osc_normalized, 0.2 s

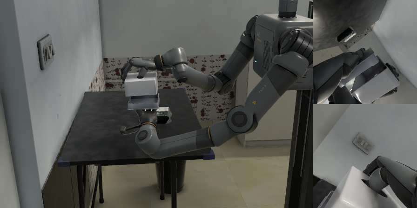R 653 -55 273, 61 -2 -79, 79 -8 61, 2, tips 17 37 121, 24 54 123, 6 56 122, -14 58 120. L 586 -22 230, 0 -48 88, 10 88 47, 25, tips 58 -103 74, 33 -140 100, 6 -150 106, -22 -144 97. Camera 575 1397 691, -2 -94 -34, -100 3 -2

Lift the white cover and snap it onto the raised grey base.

[-0.004, 0.013, -0.047, 0.044, 0.005, 0.001, 1.00, 0.000, 0.000, 0.000, 0.000, 0.000, 0.000, 0.000, 0.000, 0.000, 0.000, 0.000, 0.000, 0.000, 0.000, 0.000, 0.000, 0.000, 0.000, 0.48, 0.000, 0.000, 0.000, 0.000, 0.000, 0.000, 0.000, 0.000, 0.000, 0.000, 0.000, 0.000]
